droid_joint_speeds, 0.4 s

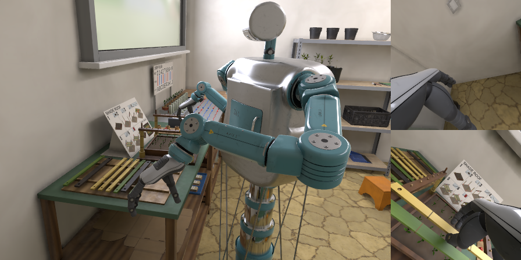R joints -29 16 83 117 55 -87 -21, 98 -617 1004, -1 1 -100, 83 -56 -1, 23, tips 15 27 124, 21 65 125, 4 65 126. L joints 70 49 -74 111 43 -75 63, 515 211 1052, 0 0 -100, -100 0 0, 96, tips 15 12 123, 21 -106 124, 4 -106 125. Torso joints 416. Base. Camera 677 797 1456, -39 -86 -32, -91 41 3

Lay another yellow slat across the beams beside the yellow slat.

[0.00, 0.30, 0.01, 0.24, 0.04, -0.30, 0.44, 0.77, 0.000, 0.000, 0.000, 0.000, 0.000, 0.000, 0.000, 0.000, 0.000, 0.00, 0.00, 0.00, -0.01, 0.00, 0.00, 0.00, 0.00, 0.000, 0.000, 0.000, 0.000, 0.000, 0.000, 0.000, 0.000, 0.000, 0.000, 0.000, 0.000, 0.000]
